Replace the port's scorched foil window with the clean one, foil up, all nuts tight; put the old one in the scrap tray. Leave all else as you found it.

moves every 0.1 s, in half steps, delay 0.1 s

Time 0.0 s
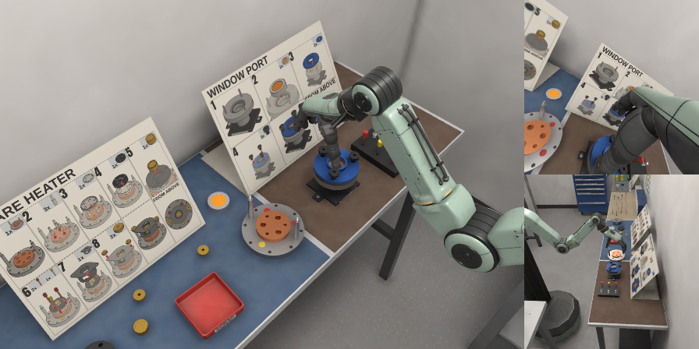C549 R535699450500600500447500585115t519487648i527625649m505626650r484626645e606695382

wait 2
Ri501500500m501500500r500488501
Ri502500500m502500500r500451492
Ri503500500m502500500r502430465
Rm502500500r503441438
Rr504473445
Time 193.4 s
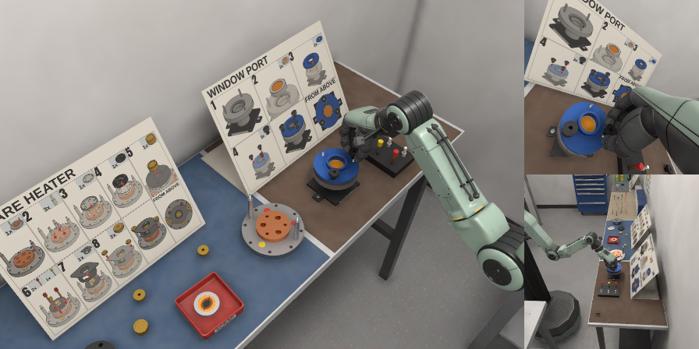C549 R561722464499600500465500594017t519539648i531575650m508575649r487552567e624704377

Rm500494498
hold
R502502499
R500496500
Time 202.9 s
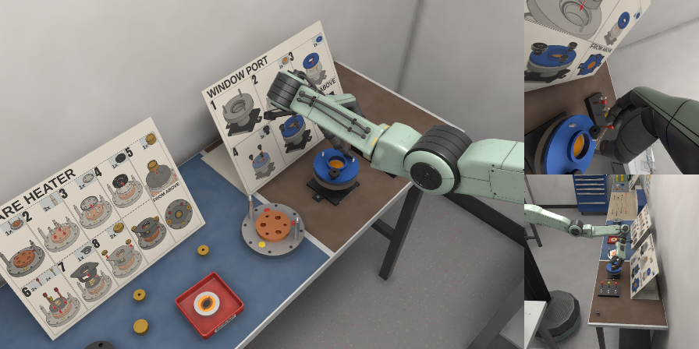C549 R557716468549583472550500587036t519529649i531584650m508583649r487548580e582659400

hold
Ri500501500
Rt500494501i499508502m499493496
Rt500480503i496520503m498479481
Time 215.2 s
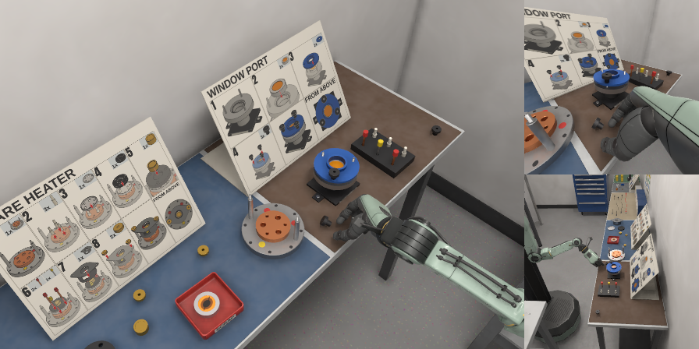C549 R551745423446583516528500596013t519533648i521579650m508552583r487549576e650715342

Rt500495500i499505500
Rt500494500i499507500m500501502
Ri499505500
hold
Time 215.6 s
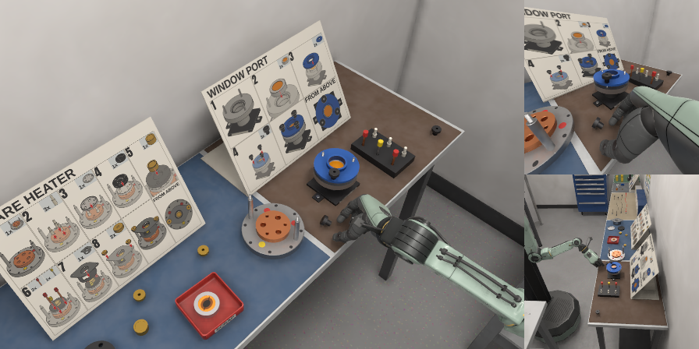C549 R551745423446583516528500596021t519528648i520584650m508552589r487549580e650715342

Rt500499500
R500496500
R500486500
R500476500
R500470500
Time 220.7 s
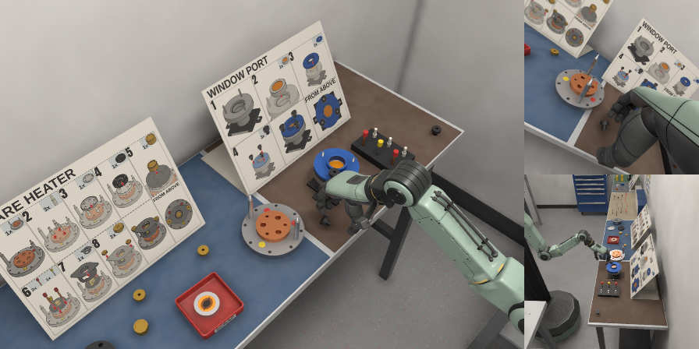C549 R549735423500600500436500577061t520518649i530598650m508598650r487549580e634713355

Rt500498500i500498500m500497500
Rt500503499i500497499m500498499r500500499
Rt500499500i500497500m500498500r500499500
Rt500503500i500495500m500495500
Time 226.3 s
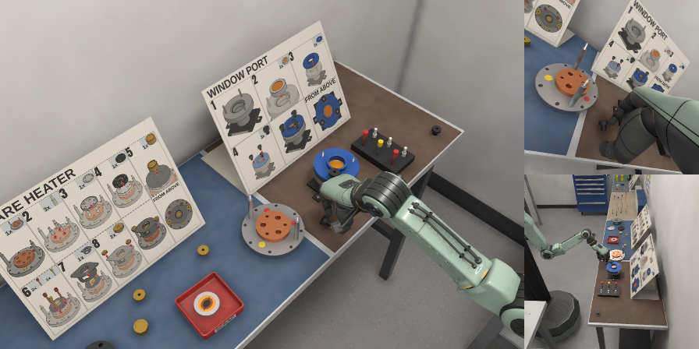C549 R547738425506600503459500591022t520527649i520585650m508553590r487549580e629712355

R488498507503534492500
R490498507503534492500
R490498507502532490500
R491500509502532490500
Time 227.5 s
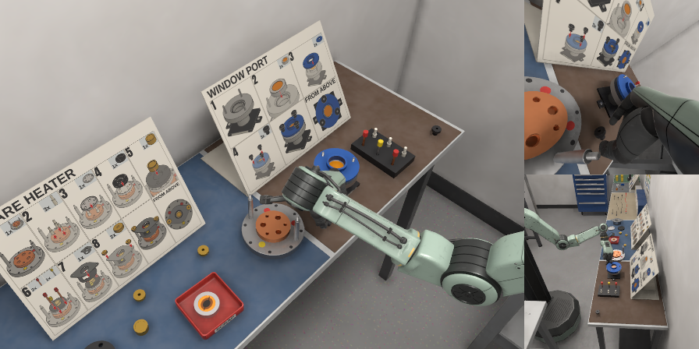C549 R542739430524597493531500595022t520527649i520585650m508553590r487549580e600698366

R496504506498512496500
hold
hold
hold
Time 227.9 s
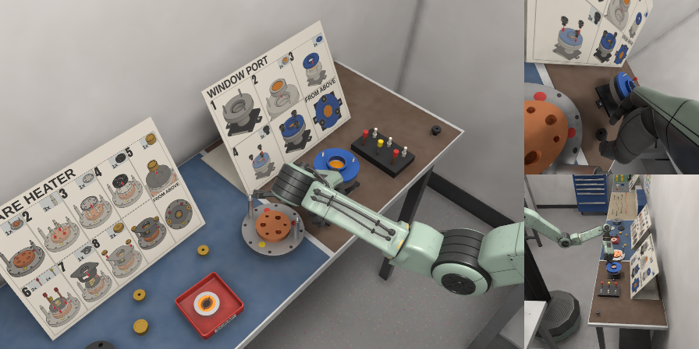C549 R541740431526596490538500593022t520527649i520585650m508553590r487549580e595694369

hold
hold
R500508500
R500514500
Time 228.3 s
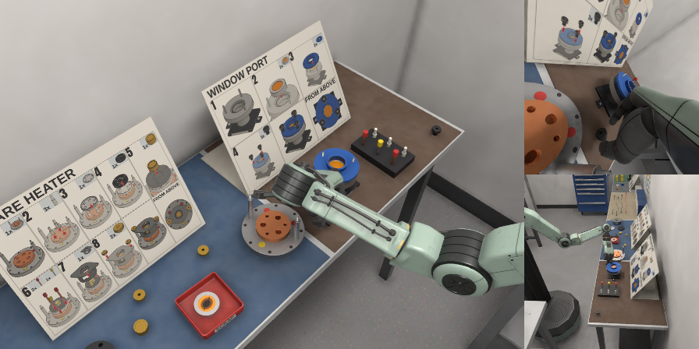C549 R541740431526596490538500593022t520527649i520585650m508553590r487549580e596694369

R500516500
R500514500
R500514500
R500514500
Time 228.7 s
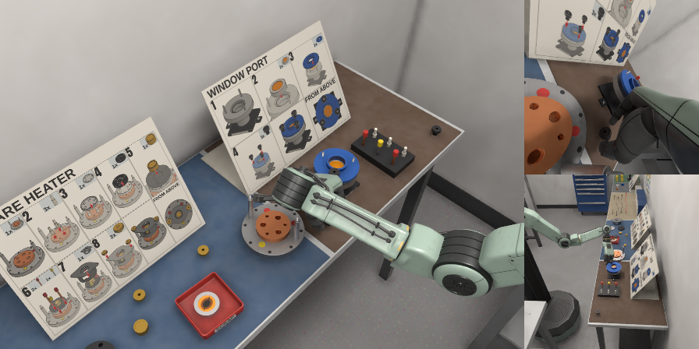C549 R541743430526596490538500593022t520527649i520585650m508553590r487549580e596694369

R500512500
R500510500
R500506500
hold
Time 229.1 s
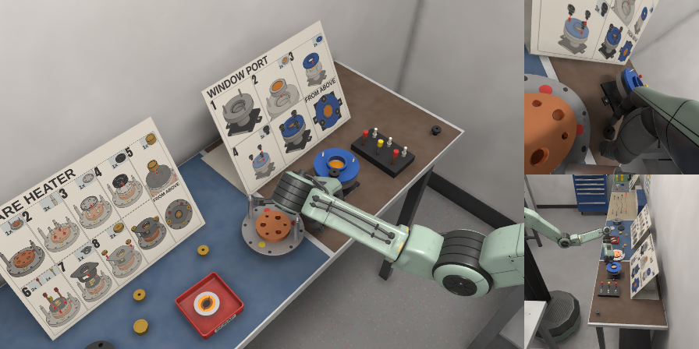C549 R541746430526596490538500593022t520527649i520585650m508553590r487549580e596694369

R500500500
Rt500504500i500498500
Rt500507500i501494500
Rt500510500i501491500
Rt499511500i501489500
Rt500501500i500497500
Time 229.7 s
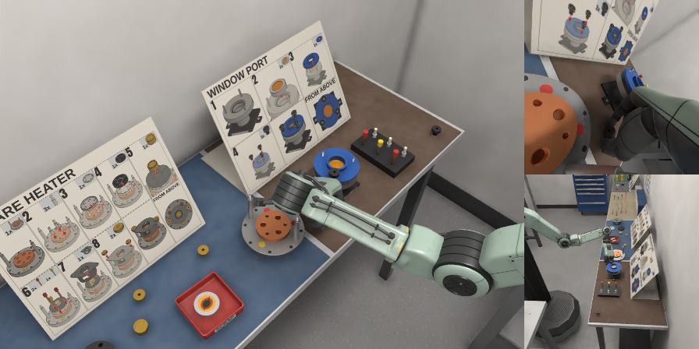C549 R541746430526596490538500593013t520534649i521579650m508553590r487549580e596694369

Rt500503499i500497499m500500499r500500499
Rt501509497i501491497m500499496r500500496
Rt502514496i502488496
Rm500500496r500500496
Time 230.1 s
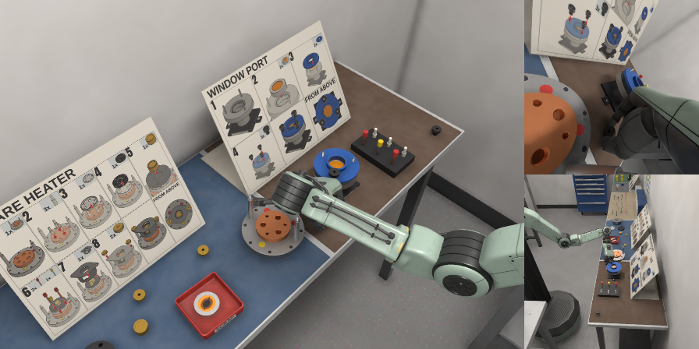C549 R541746430526596490538500593009t520536649i521576650m508553589r487549578e596694369

Rt501515496i502486496m500500496r500500497
Rt501514496m500500496r500500497
Rm500500496r500501497
Rm500500496r500501497
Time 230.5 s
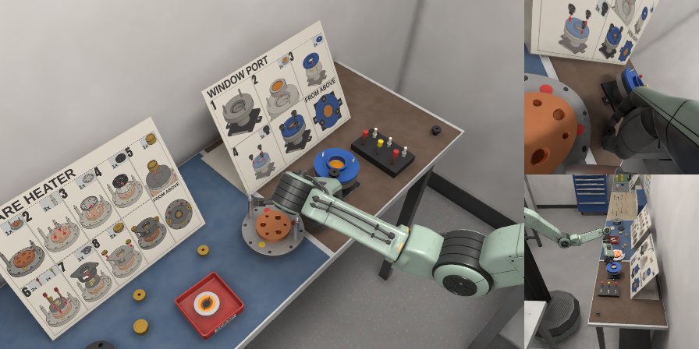C549 R541746430526596490538500593008t520537648i521576650m508552583r487549573e596694368

hold
Rm500500496r500501497
R500498500
R500492500
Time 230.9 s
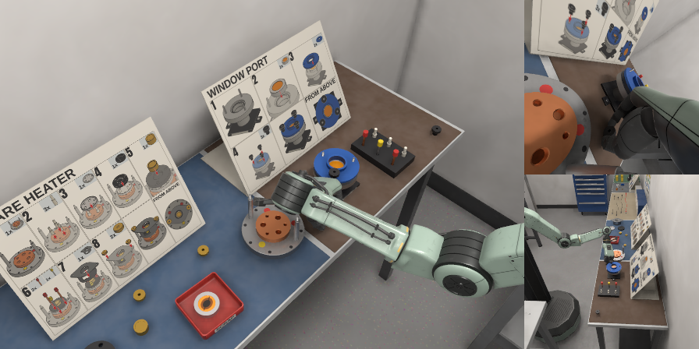C549 R541746430526596490538500593008t520537648i521576650m508552579r487550571e596694368

R500476500m500502498r500501498
R500456500501496502500
R500444500502494504500
R502444499502494504500
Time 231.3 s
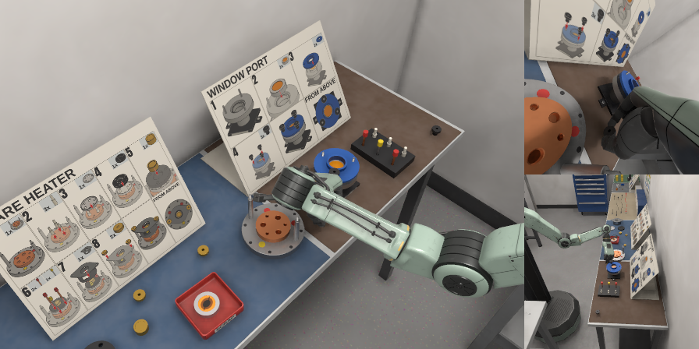C549 R541740431525596490537500593009t520537648i521576650m508554576r487551567e596694368

R502442499501494502500
R500442500501494502500
R504446505500492504500
R513450514501488508500
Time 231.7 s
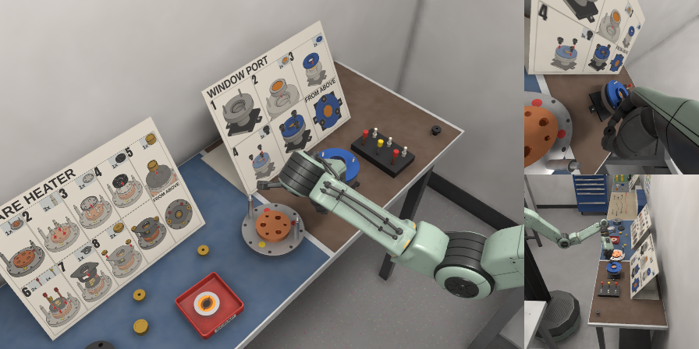C549 R541728430523597493532500595009t520537648i521576650m508554575r487551567e597695368

R520454520503484512500
R523454523503482512500
R533464536503486516500
R549482557503492523500
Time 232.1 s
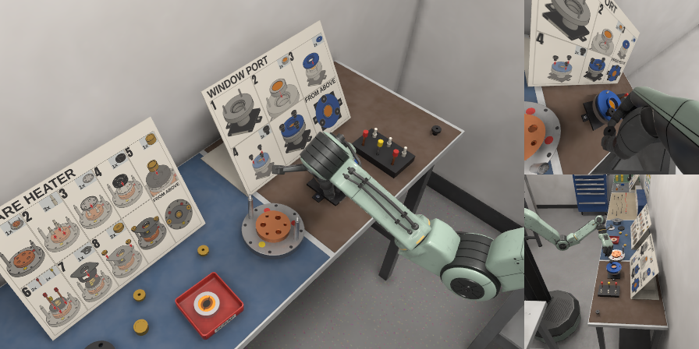C549 R545717434516599497521500598009t520537648i521576650m508554575r487551567e601698369

R563496573505496526500
R568498579505498526500
R567496578505498526500
R566496576505498526500
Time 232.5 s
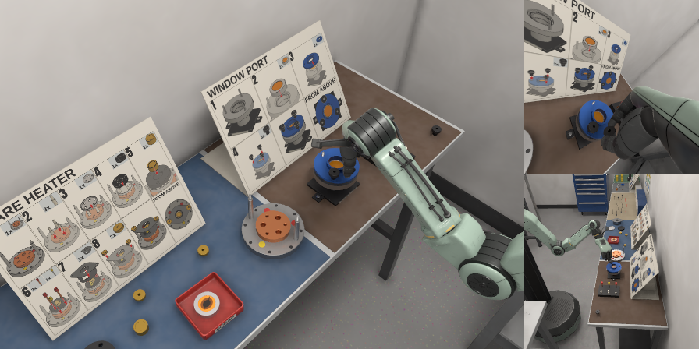C549 R556715449497600500516500599009t520537648i521576650m508554575r487551567e614703372

R566498576506498528500
R566498576506500528500
R564500575505500526500
R561506569503502523500
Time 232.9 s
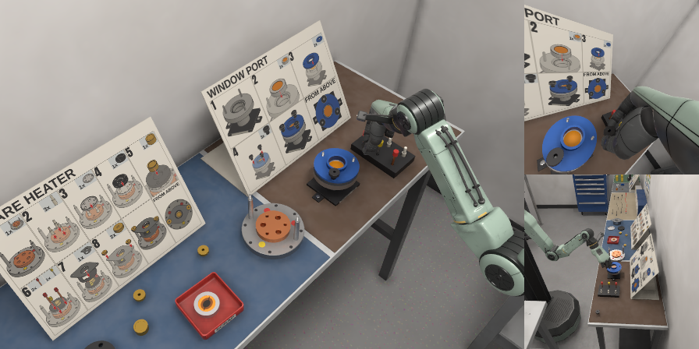C549 R570714466477597503515500599009t520537648i521576650m508554575r487551567e626706376

R558508566504506520500
R556508567504506520500
R556510567504506520500
R557510569504506520500
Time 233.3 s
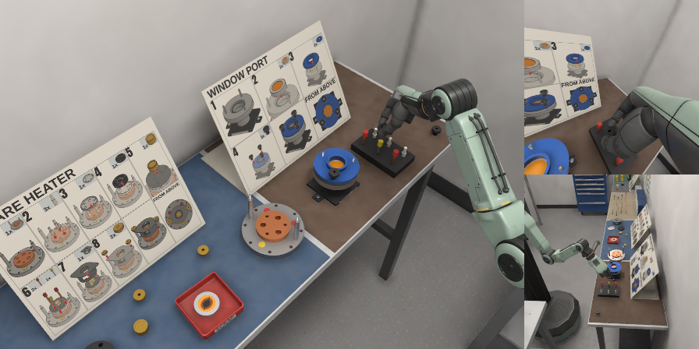C549 R582715481462592506517501599009t520537648i521576650m508554575r487551567e634706379

R556510567504506520500
R556510567506506519500
R556510567506506519500
R558510566504506520500
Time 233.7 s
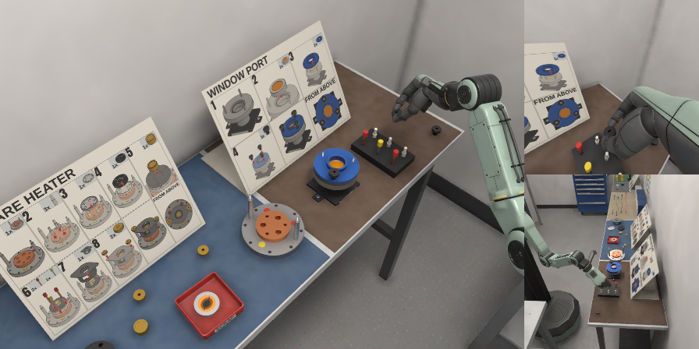C549 R594717496448585510520500598009t520537648i521576650m508554575r487551567e641705384

R553522562504504520500
R546546554506502519500
R539564548506502519500
R538568547504502520500
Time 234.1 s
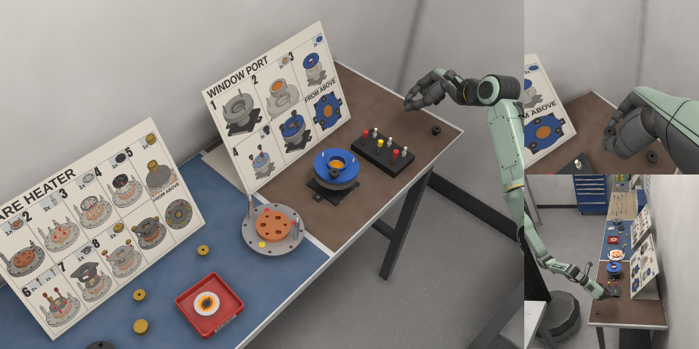C549 R606722510437576514522500597009t520537648i521576650m508554575r487551567e647704389

R531562535504502518500
R515556515504502514500
R503550503504502509500
R497548497503502507500
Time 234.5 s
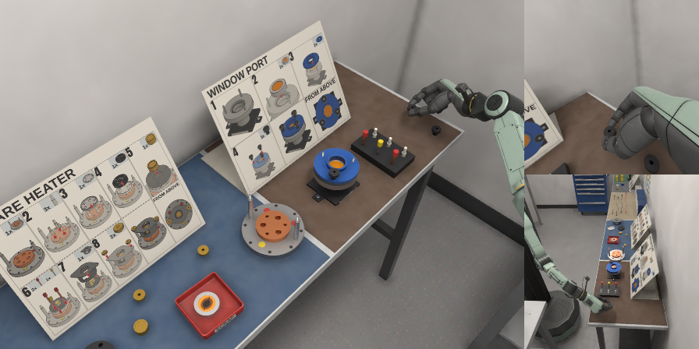C549 R612734517427566517523500597009t519537648i521576650m508554575r487551567e651702391

R497542497502500505500
R499534498
R500522500t503514496
R500514500
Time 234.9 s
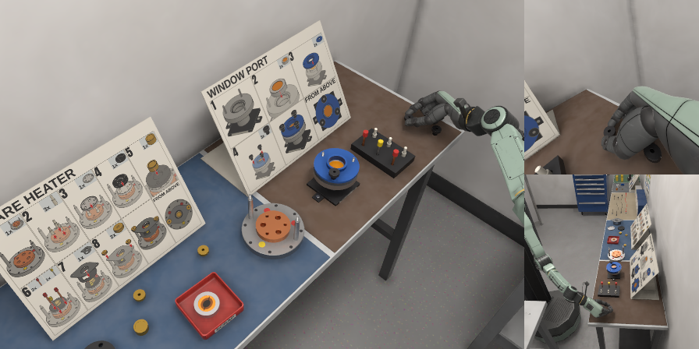C549 R611742517424563518523500597009t519537648i521576650m508554575r487551567e651702391

R497508499
hold
hold
R500500500
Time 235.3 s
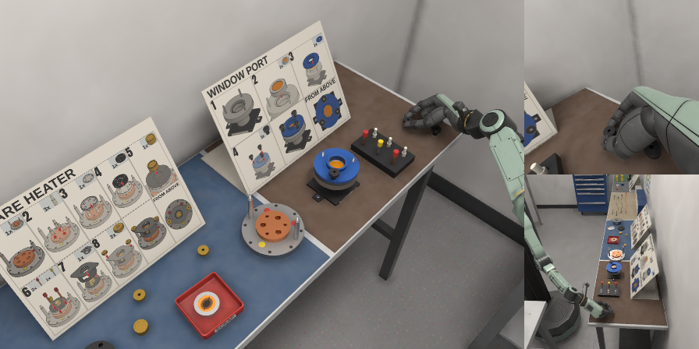C549 R611745517425563518523499597009t521537648i521576650m508554575r487551567e651702391

hold
hold
R500502500
hold
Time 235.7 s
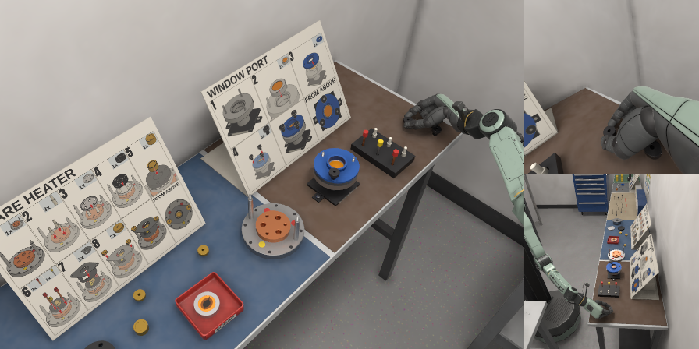C549 R611745517425563518523500597009t521537648i521576650m508554575r487551567e651702391

R500502500
Rt500510497i502490497
Rt500503499i501496499
Rt500499500i500501500
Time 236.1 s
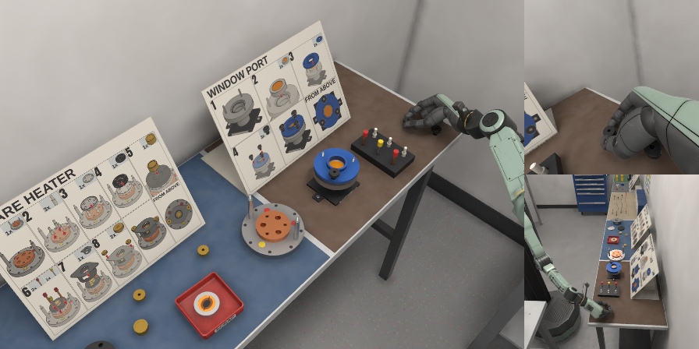C549 R611745517425563518523500597009t521537648i521576650m508554575r487551567e651702391

hold
Ri499501500
Rt500499500
Rt500497500i499503500
Rt499492500i499507500m500498503r500498503
Rm500500505r500498506
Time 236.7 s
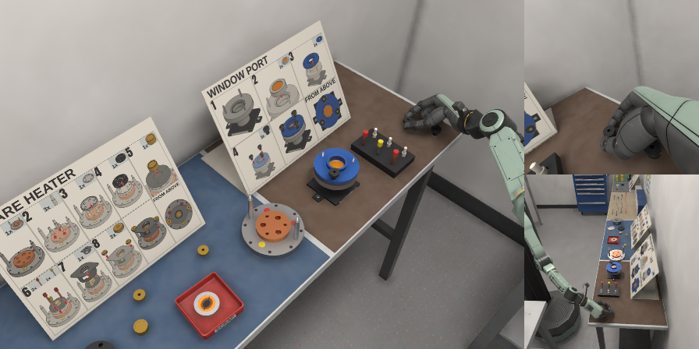C549 R611745517425563518523500597013t521534648i520578650m508554575r487551567e651702391

Rm500498509r500498511
Ri500501500m500499509r499499511
Rm500498505
Rt499500500m500499504r500500507
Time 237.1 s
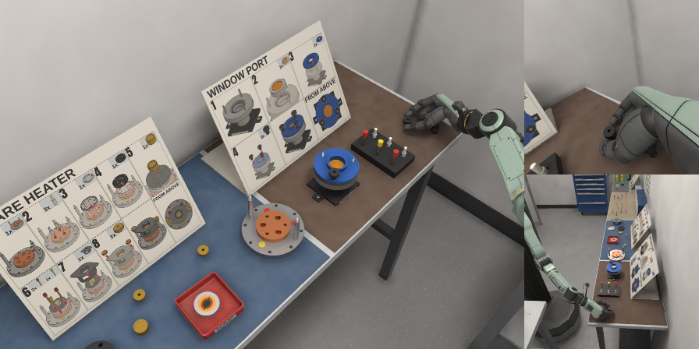C549 R611745517425564518523500597022t520528648i520585650m508552584r487549577e651702391

Rm500500503r500500504
hold
Rm500501502r500500498
Rr500500497
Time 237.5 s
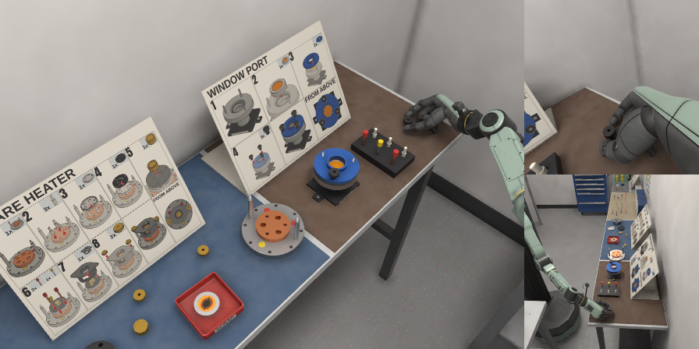C549 R611745517425563518523500597021t519527648i520585650m508551588r486549583e651702391

hold
hold
Rr500500499
hold
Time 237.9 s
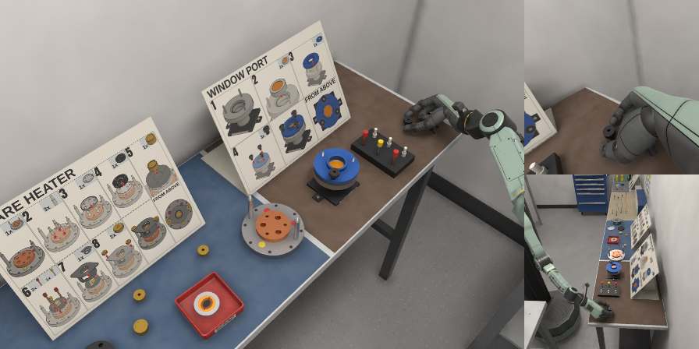C549 R611745517425563518523500597022t519527648i520585650m508552589r486549580e651702391

R500496500
R500488500
R500478500498500496500
R498470501497500493500
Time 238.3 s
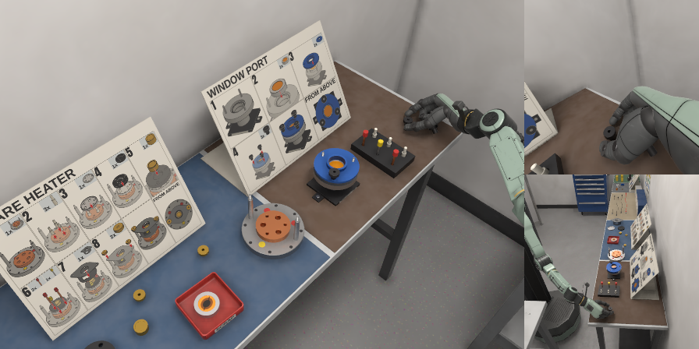C549 R611745517425563518523500597022t519527648i520585650m508552589r486549580e651702391

R498464501497500488500
R497464499498500486500
R505472496496502480500
R516484491492504473500
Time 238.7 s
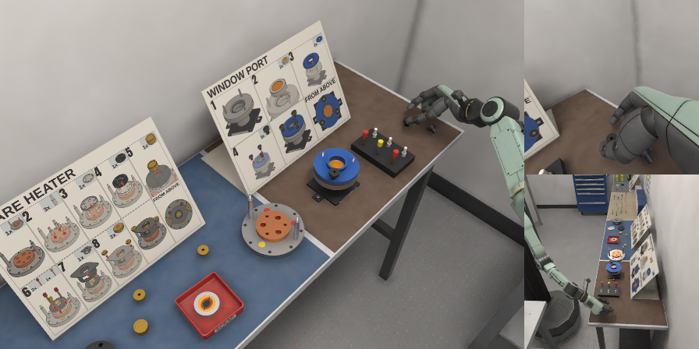C549 R611737517430569517523500597022t519527648i520585650m508552589r486549580e650702391

R520490487491506469500
R521492484492508466500
R522494486492508466500
R522496486490506467500
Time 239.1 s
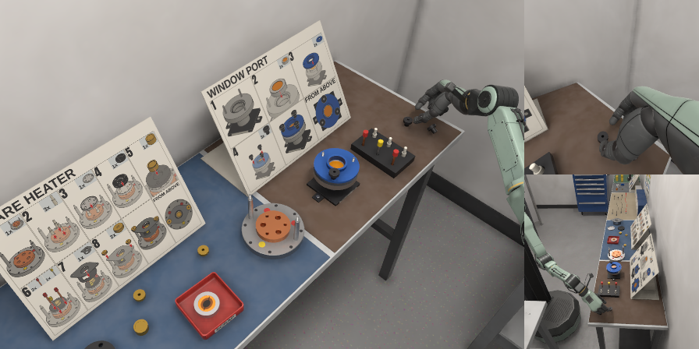C549 R616735514448584515528500596022t519527648i520585650m508552589r486549580e648703390

R522496486487506466500
R522496486487508466500
R523494488487508466500
R523496488487506466500
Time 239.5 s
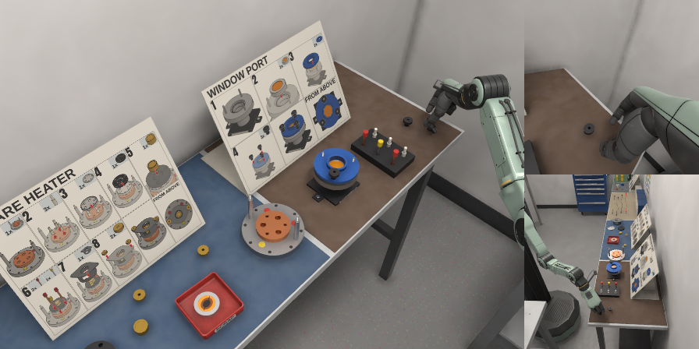C549 R622735511471595510534500594022t519527648i520585650m508552589r486549580e645702392

R520498487487506466500
R519498487487506466500
R514496492490504476500
R507500495495502489500
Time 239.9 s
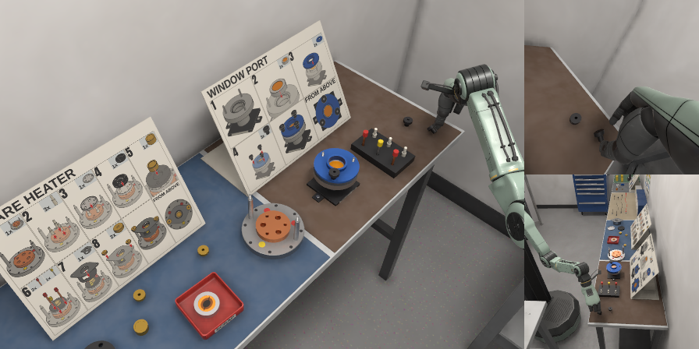C549 R628734508495600503539499592022t519527648i520585650m508552589r486549580e641699395

R504500498
R502500499
hold
hold
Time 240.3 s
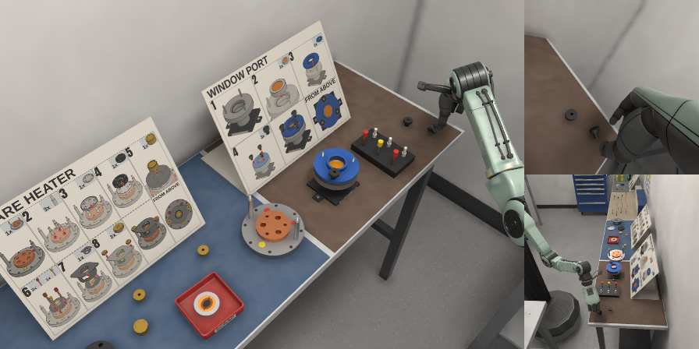C549 R630734507500600501540500592022t519527648i520585650m508552589r486549580e640699396

hold
hold
R495504504495514493500
R491510510493528488500
R487512515494532485500
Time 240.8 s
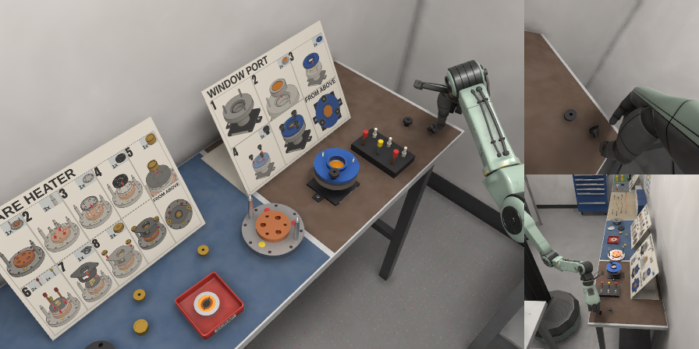C549 R629734508503600498546500589022t519527648i520585650m508552589r486549580e639697397

R487514515492532486500
R489512514490532487500
R492510512490530487500
R491508510491526491500
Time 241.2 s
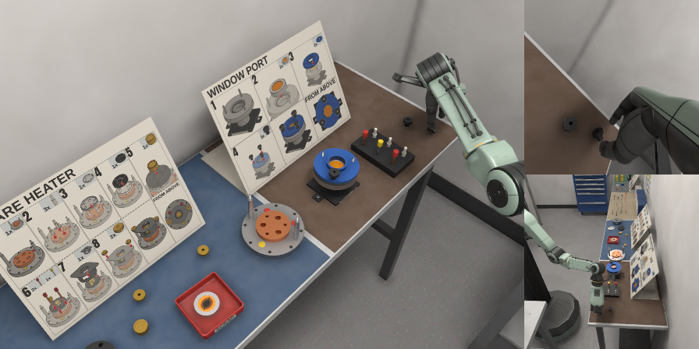C549 R627737510511599489567501575022t519527648i520585650m508552589r486549580e631688407

R493506510492522492500
R495506509495518493500
R494508507496514495500
R497514503497508497500
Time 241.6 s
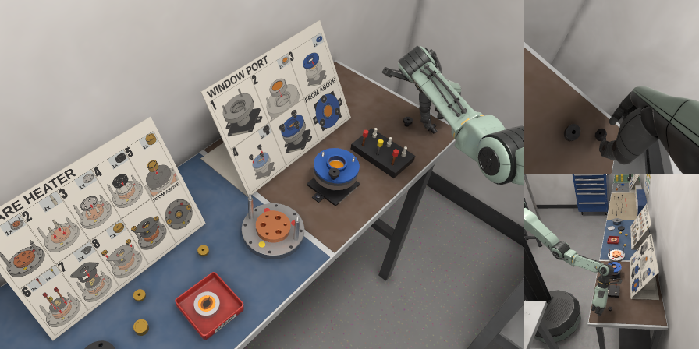C549 R626739512514597482578500563022t519527648i520585650m508552589r486549580e625675418

R500520500
R501524497
R500522500
R498516501
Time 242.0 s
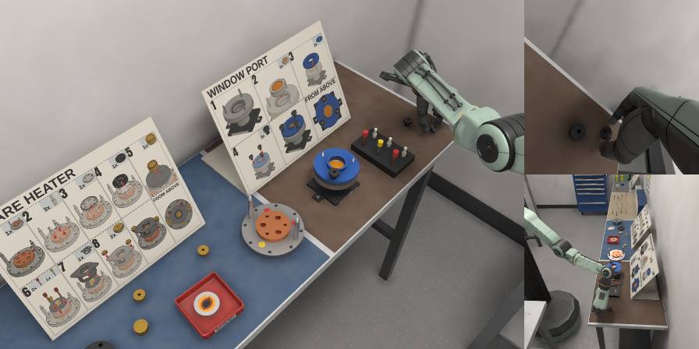C549 R626744512515597481579500561022t519527648i520585650m508552589r486549580e624670421

R500510500
hold
hold
hold
Rt500504500i500496500
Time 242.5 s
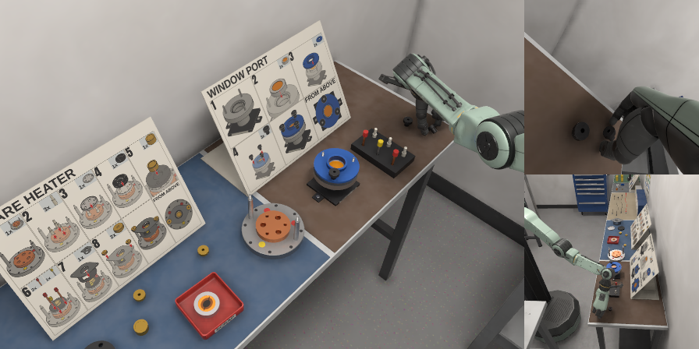C549 R626746512515597481579500561022t519527648i520585650m508552589r486549580e624669422

Rt500507500i500493500
Rt500510500i501490500
Rt500510500i501489500
Rt500501500i500499500
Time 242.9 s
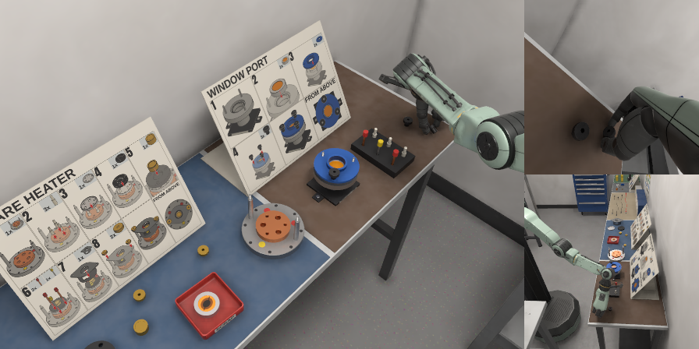C549 R626746512515597481579500561012t519534648i520579650m508552589r486549580e624669422

Rt501503499i501495498m500500499r500500499
Rt502509497i502490496m500500496r500500496
Rt502513496i502486496
Rt501513496i501488496m500500496r500500496
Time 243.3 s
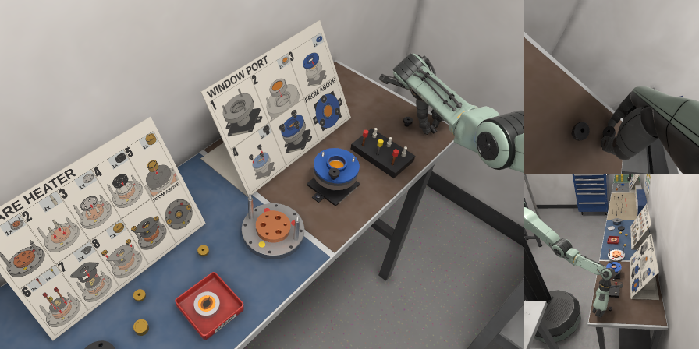C549 R626746512515597481579500561009t520536648i521575649m508552587r486549577e624669422

Rt501514496i502487496m500500496r500500497
Rm500500496r500500497
Rm500500496r500501497
Rm500500496r500501497
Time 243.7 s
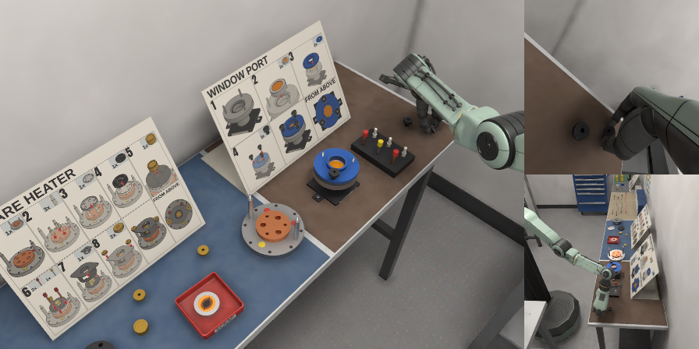C549 R626746512515597481579500561008t519536648i521575649m508552582r486549573e624669422

hold
Rm500500496r500501497
hold
R500498500
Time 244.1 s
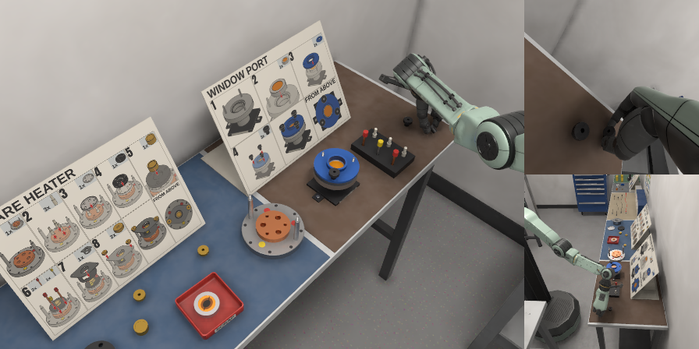C549 R626746512515597481579500561008t519536648i521575649m509552578r486550570e624669422

R500490500503500503500t502514496m500502499r500501498
R500484500510500507500
R502488495513498510500
R503492492514498511500
